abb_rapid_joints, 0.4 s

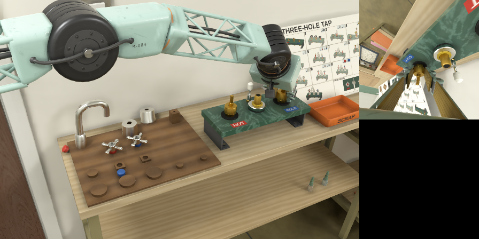R joints -4 83 26 34 37 -51, 1327 208 111, 56 38 -73, -56 83 0, 38. Torso joints 212. Camera 588 -576 720, 35 74 -57, 91 -42 1
MoveAbsJ [-4.1,82.7,26.2,34.2,37.4,-51.4], vmax, fine, tool0;
g_MoveTo 38.1;
Set_torso [212.4];

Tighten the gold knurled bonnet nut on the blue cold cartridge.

MoveAbsJ [-6.0,78.9,35.8,28.7,26.7,-39.7], vmax, fine, tool0;
g_MoveTo 26.5;
